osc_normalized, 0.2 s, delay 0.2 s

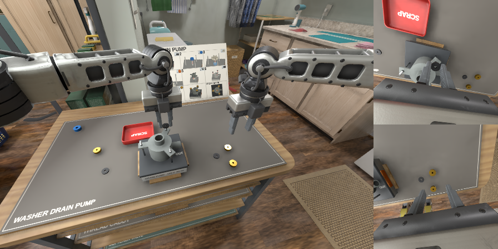R 427 -248 143, 0 0 -100, 7 -100 0, 50. L 501 -8 139, 0 0 -100, 8 -100 0, 23. Base. Camera 122 -15 467, 73 -13 -67, -18 -98 0

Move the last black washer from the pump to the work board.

[0.000, 0.000, 0.000, 0.000, 0.000, 0.000, 0.09, -0.001, 0.000, 0.010, 0.000, 0.000, 0.000, 0.67, 0.000, 0.000, 0.000]
